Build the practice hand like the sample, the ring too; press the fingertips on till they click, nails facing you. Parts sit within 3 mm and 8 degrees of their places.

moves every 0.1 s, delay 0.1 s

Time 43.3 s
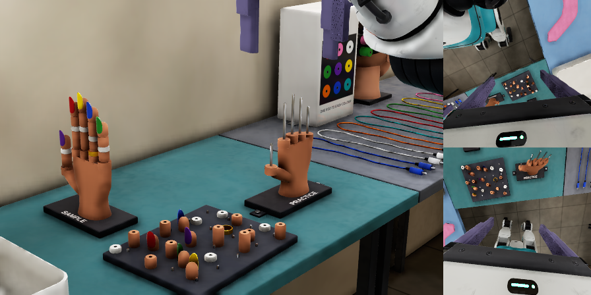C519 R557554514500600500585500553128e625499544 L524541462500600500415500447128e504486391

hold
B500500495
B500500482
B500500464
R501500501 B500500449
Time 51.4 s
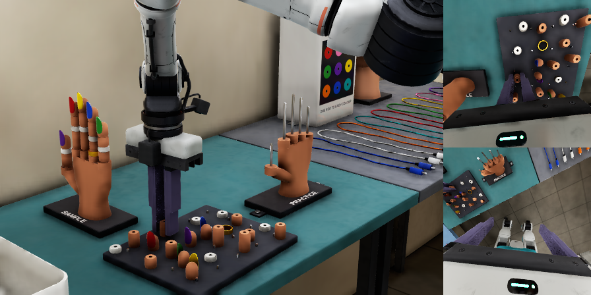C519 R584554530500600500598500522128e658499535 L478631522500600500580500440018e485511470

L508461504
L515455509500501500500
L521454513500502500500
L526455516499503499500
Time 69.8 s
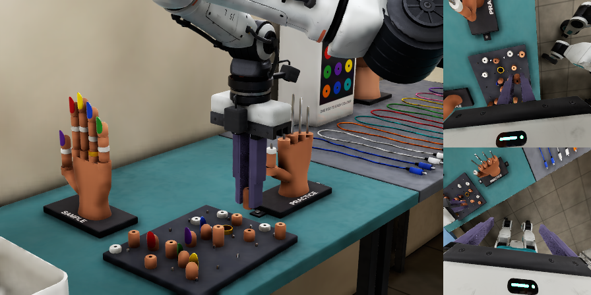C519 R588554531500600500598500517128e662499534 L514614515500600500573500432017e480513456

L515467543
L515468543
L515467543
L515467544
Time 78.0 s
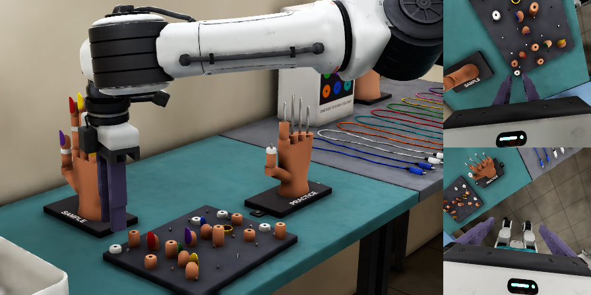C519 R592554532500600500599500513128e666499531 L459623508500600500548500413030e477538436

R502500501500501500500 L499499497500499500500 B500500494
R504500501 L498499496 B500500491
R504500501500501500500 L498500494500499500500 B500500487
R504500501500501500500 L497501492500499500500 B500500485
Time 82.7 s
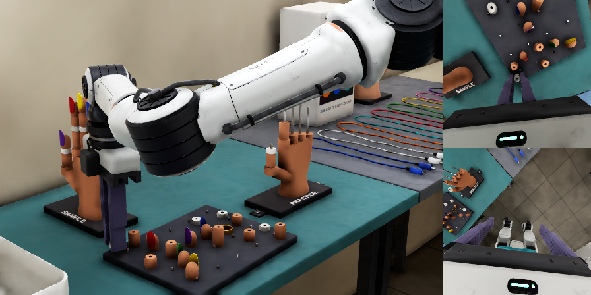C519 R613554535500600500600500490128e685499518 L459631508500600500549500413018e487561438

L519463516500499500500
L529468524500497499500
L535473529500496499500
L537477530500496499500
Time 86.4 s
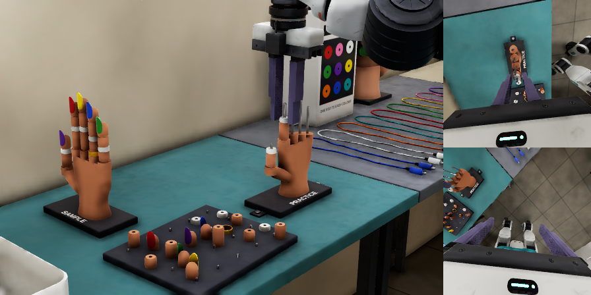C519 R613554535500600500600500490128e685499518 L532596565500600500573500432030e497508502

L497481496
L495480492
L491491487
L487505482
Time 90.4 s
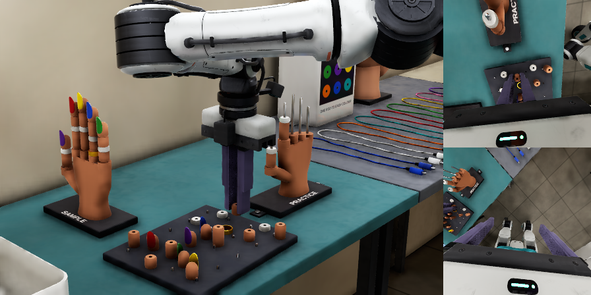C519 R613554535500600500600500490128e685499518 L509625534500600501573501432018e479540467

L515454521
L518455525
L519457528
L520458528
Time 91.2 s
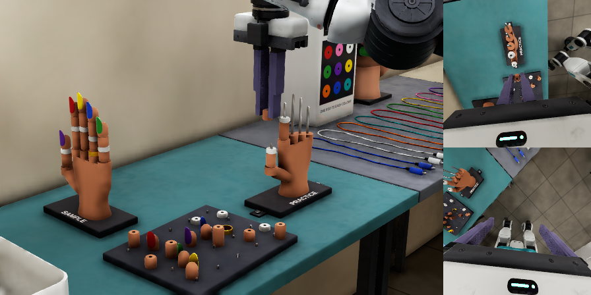C519 R613554535500600500600500490128e685499518 L525588554500600500573500432018e489510489

L518490526
L511504517
L504512507
L500513501
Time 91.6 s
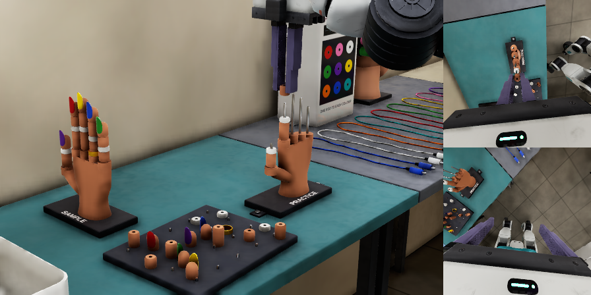C519 R613554535500600500600500490128e685499518 L532582565499600499573500432018e497503500

L500510500
L500506500
hold
hold
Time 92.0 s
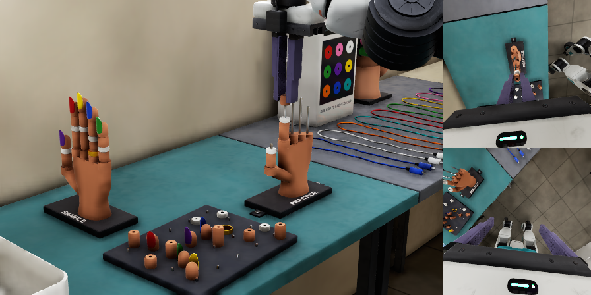C519 R613554535500600500600500490128e685499518 L532586565500600500573500432018e497504500

hold
L500505500
L500511500
L500514500
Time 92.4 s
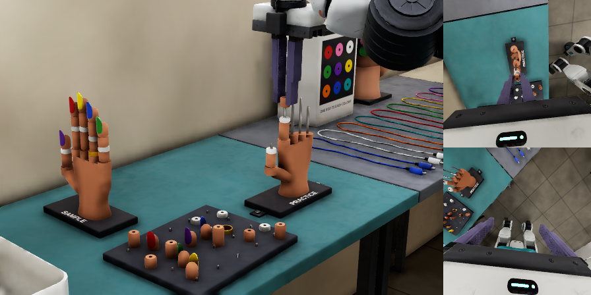C519 R613554535500600500600500490128e685499518 L532588565500600500573500432018e497504501

L500513500500500500512
L500508500
hold
hold
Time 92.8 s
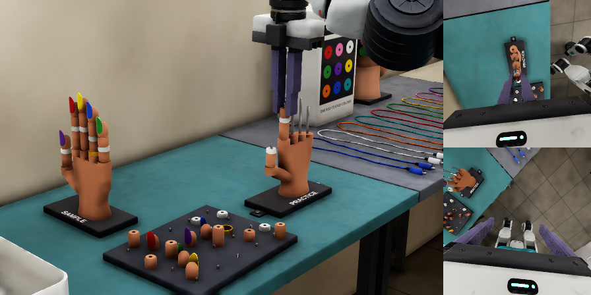C519 R613554535500600500600500490128e685499518 L532592565500600500573500432018e497505502

hold
L500500500
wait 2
L500492500
L499484499
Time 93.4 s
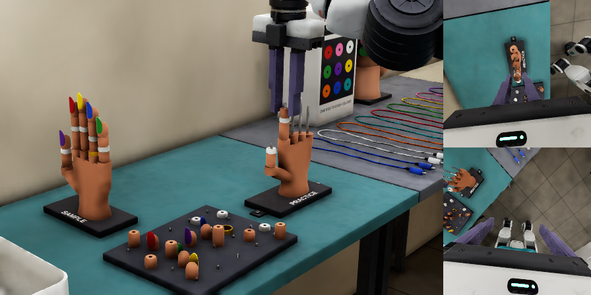C519 R613554535500600500600500490128e685499518 L532592565500600500573500432030e497505502

L497480495
L494482489e490501486
L489494481500497500500
L484508473500493500500
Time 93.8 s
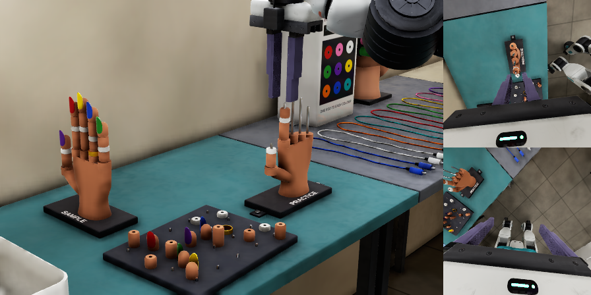C519 R613554535500600500600500490128e685499518 L530584562500600500574500432030e495504498

L479519465499488500500
L476525460499485500500
L475528458500483500500
L476528457500481500500
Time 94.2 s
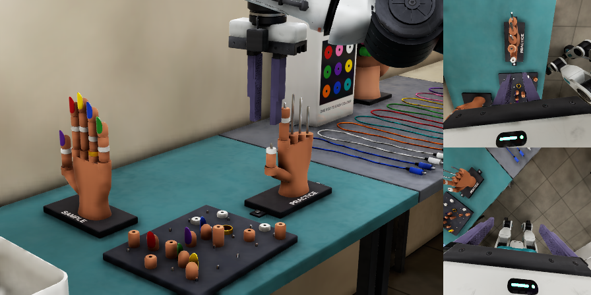C519 R613554535500600500600500490128e685499518 L521593546500600500585500447030e485515484

L477528458499480500500e490583452
L476528458499480500500e503578453
L474528457499481501500e512564450
L475529457499483501500e515543449
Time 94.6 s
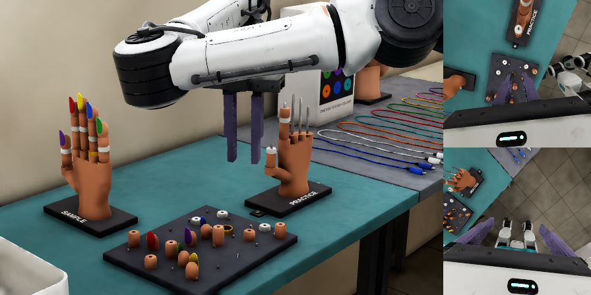C519 R613554535500600500600500490128e685499518 L510605529501600501597499474030e480548463

L477532462499486501500e515525453
L481533470499490501500e514515462
L488527482499495501500
L494520492
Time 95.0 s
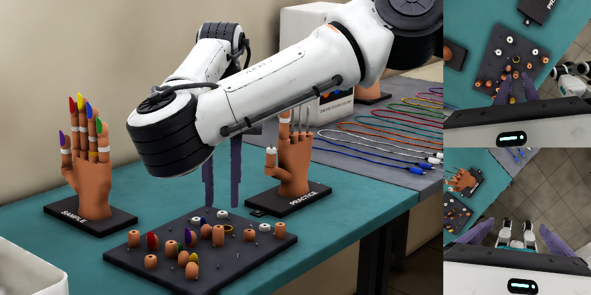C519 R613554535500600500600500490128e685499518 L501620514501600501600499493030e488564440

L498511497
hold
hold
hold
L500505501
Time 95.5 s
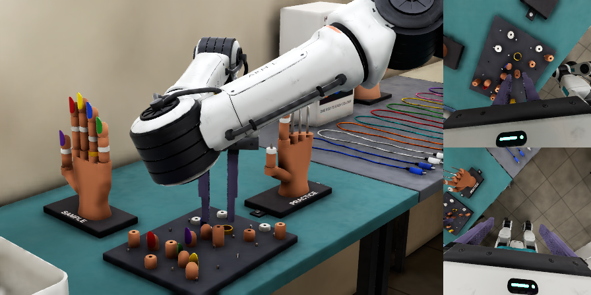C519 R613554535500600500600500490128e685499518 L501622513500600500600500493030e488564439

L500511501
L500516500
L500519500
L500518500
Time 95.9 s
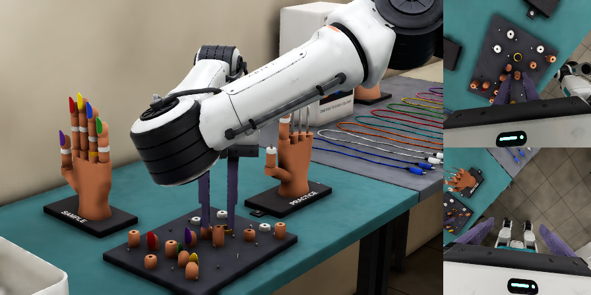C519 R613554535500600500600500490128e685499518 L501627513500600500600500493030e488564439

L500513500
L500507500
hold
hold
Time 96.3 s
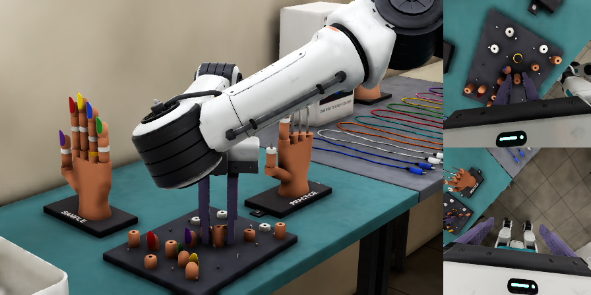C519 R613554535500600500600500490128e685499518 L501633513500600500600500493030e489565439

L500499500500500500470
hold
hold
hold
hold
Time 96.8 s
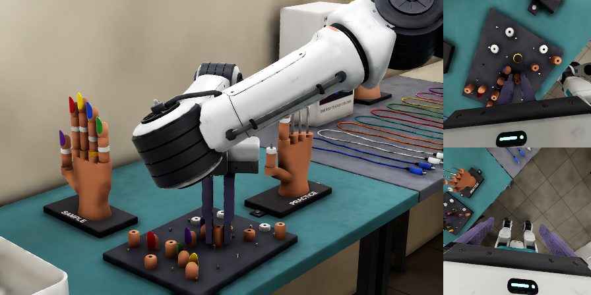C519 R613554535500600500600500490128e685499518 L501632513500600500600500493018e489565439

hold
L500493500
L500483500
L500469501
L502458502
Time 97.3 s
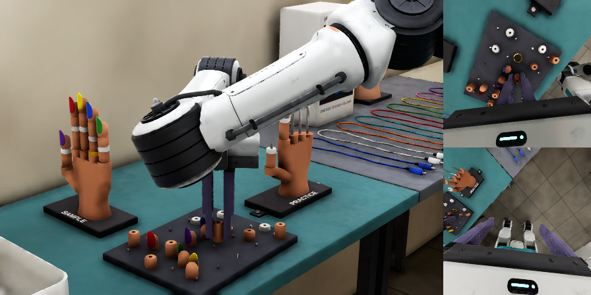C519 R613554535500600500600500490128e685499518 L501629513500600500600500493018e489565439

L506453510499502500500
L511453519499506500500
L517460529499510500500
L522467537500513500500
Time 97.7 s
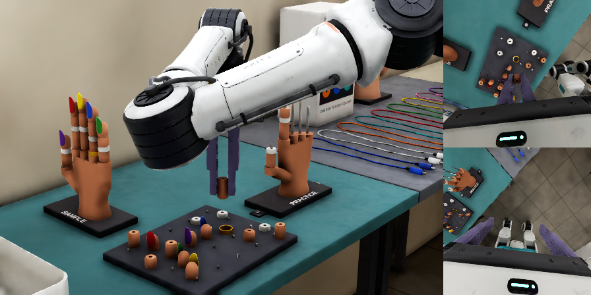C519 R613554535500600500600500490128e685499518 L504610517500600500599500489018e485560447

L525471541500516499500
L526473541500517499500
L526473542501518499500
L525473542501518499500e510439543
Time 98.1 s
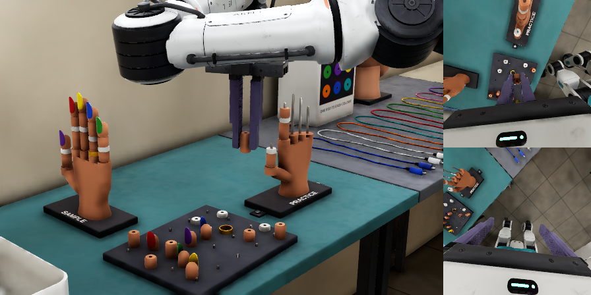C519 R613554535500600500600500490128e685499518 L514596534499600499594500467018e479537469

L525474543501518499500e517449542
L526475543501517499500
L526474543501515499500
L525476542501513499500
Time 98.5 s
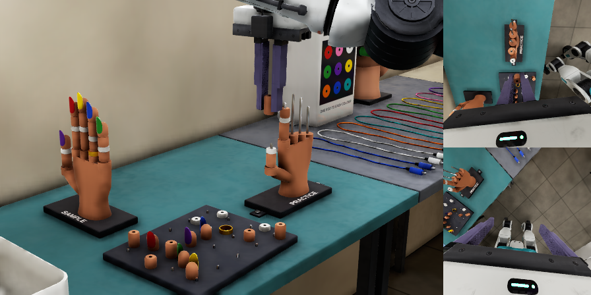C519 R613554535500600500600500490128e685499518 L525585552499600499582500443018e487513488

L523485538501509500500
L519495531501505500500
L511506519
L505513508e502506507
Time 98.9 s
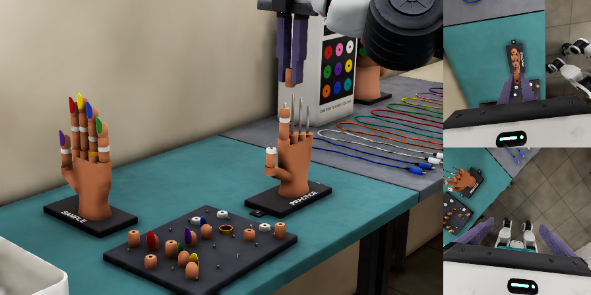C519 R613554535500600500600500490128e685499518 L535578568499600499574500432018e500503503

L500514502
L499510500
L500505500
L500502500
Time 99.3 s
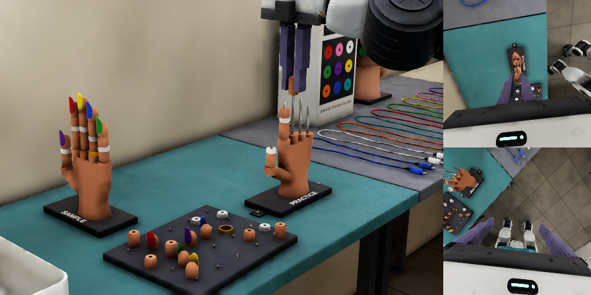C519 R613554535500600500600500490128e685499518 L537583570500600500573500432018e500505505

hold
hold
L500506500
L500513500
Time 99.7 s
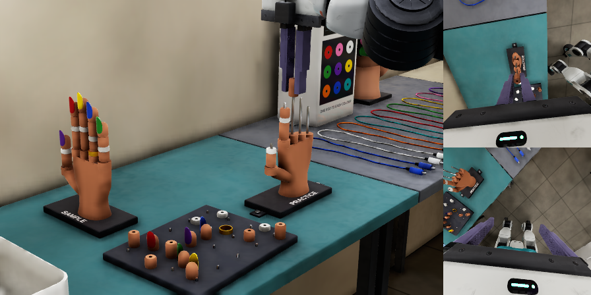C519 R613554535500600500600500490128e685499518 L537584570500600500573500432018e500505505

L500521500
L500526500e503501504
L500528500e504500505
L500527500e504500505
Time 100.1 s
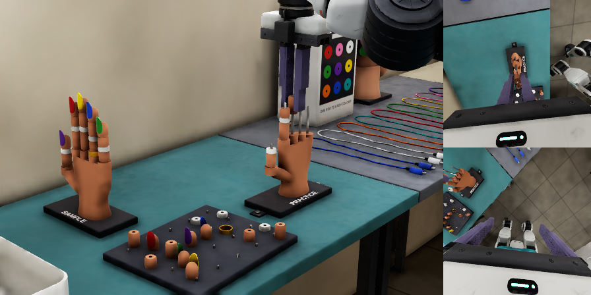C519 R613554535500600500599500490128e685499518 L537594570500600500573500432018e501506507

L500523500e505499505
L500516500500500500512e504499504
L500508500
L500502500
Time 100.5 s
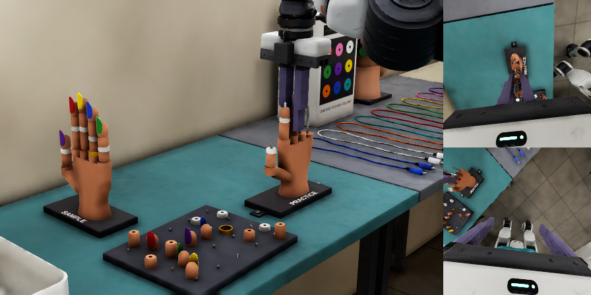C519 R613554535500600500600500490128e685499518 L537602570500600500573500432018e503506509

hold
hold
hold
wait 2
L500493500
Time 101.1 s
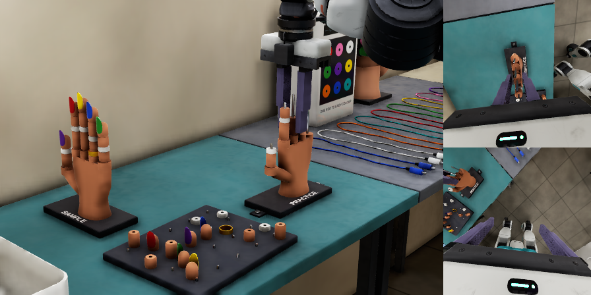C519 R613554535500600500600500490128e685499518 L537602570500600500573500432030e503506509

L500483500
L500469500
L500460499
L498463494
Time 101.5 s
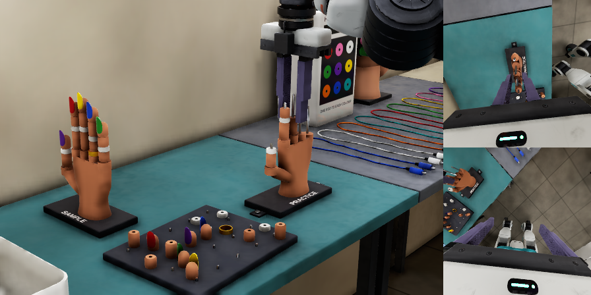C519 R613554535500600500600500490128e685499518 L537595570500600500573500432030e502504507

L495472486500501500500
L490489472499502500500e480504475
L486505462499504500496
L485521459500507500500
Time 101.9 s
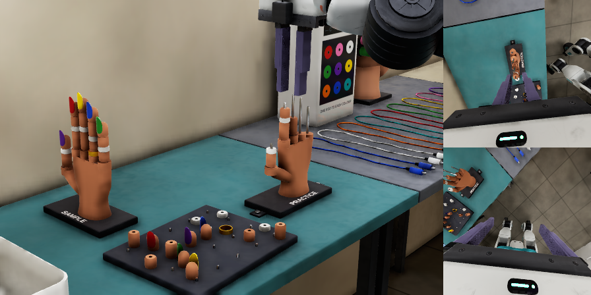C519 R613554535500600500600500490128e685499518 L534583563500600500572500431030e498501499

L486532460500509500500
L487538462499511500500
L487540463499511500500
L487540463499511500500
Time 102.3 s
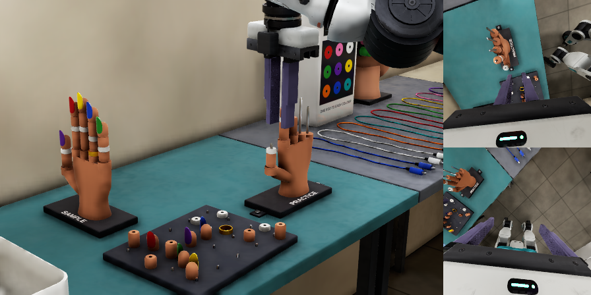C519 R613554535500600500600500490128e685499518 L528595546500600501563500422026e486513485

L488540465499510500500
L490540470500508501500
L492539477500505501500e498546472
L495531485
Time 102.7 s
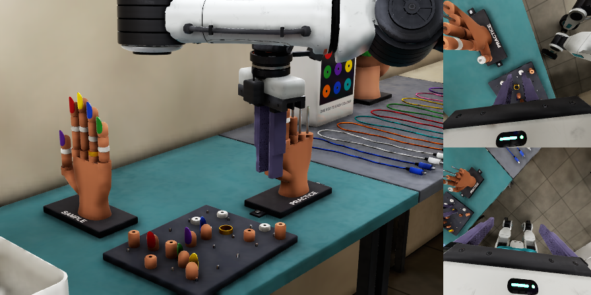C519 R613554535500600500600500490128e685499518 L523612532500600501551500414026e480537470

L497521493499501500500
L499510499
L500503500
hold
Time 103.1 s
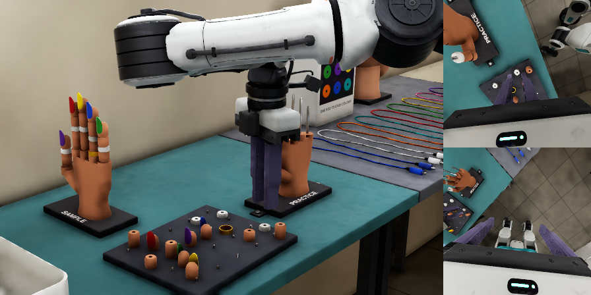C519 R613554535500600500599500490128e685499518 L521622528500600500548500412026e480543466

L500500500
hold
L500506500
L500513500
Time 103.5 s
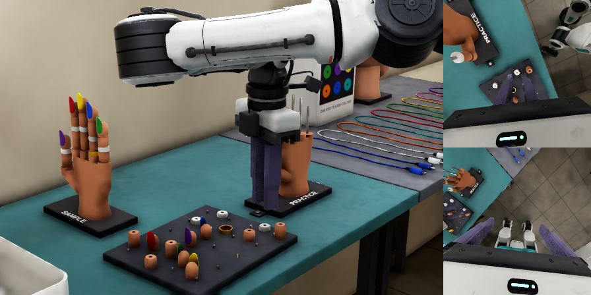C519 R613554535500600500600500490128e685499518 L521623528500600500548500413026e480543466

L500519500
L500522501
L500520500e502472521
L500515500e503479518
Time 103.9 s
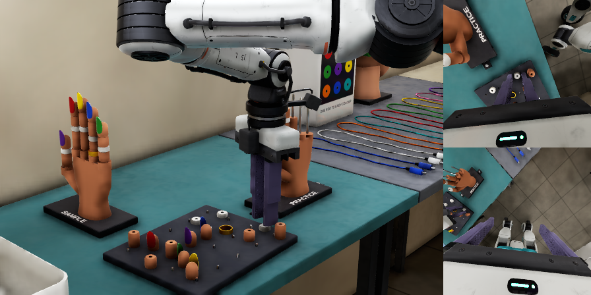C519 R613554535500600500600500490128e685499518 L521631528500600499548500412026e480535471

L501508501
L501502501
hold
L500500500500500500474
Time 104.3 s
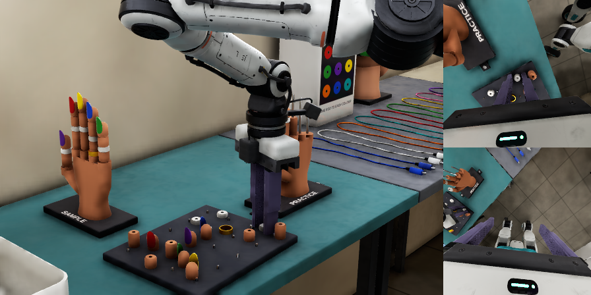C519 R613554535500600500600500490128e685499518 L521634528500600500549500413026e481529477

hold
L500500500
hold
hold
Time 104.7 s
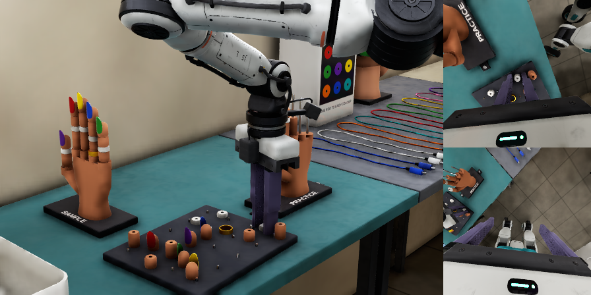C519 R613554535500600500600500490128e685499518 L521634528500600500549500413021e481529477

hold
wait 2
L500493500
L500484500e496528477
L500472500e497542470
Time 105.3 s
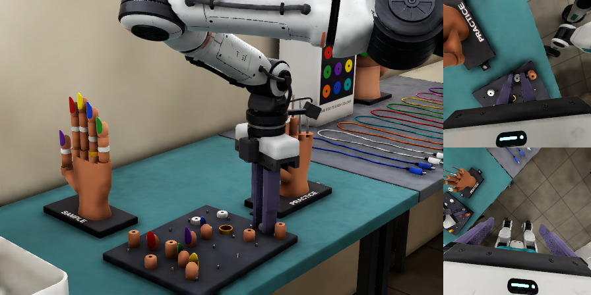C519 R613554535500600500600500490128e685499518 L521633528500600500549500413019e480530475

L500461501e500532479
L501454506500498501500e500504497
L504452513500497501500
L508454523499495500500
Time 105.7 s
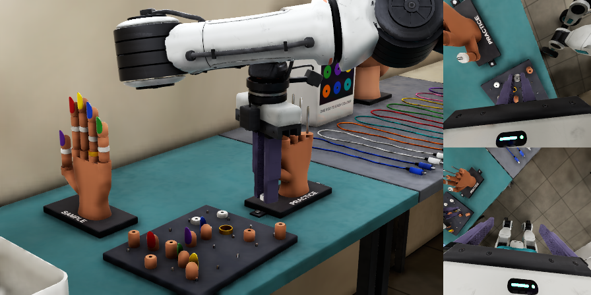C519 R613554535500600500600500490128e685499518 L522617529500600501550500413019e480543467

L510459530499492500500
L511462535500490500500
L513465537501490500500
L514465538501490500500e522462532
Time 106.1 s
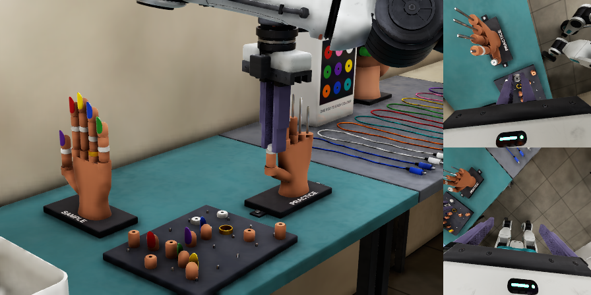C519 R613554535500600500600500490128e685499518 L526597543499600499560500420019e486512485

L514466538500490499500
L513468539500491499500
L513471539501493500500
L513482535501496500500
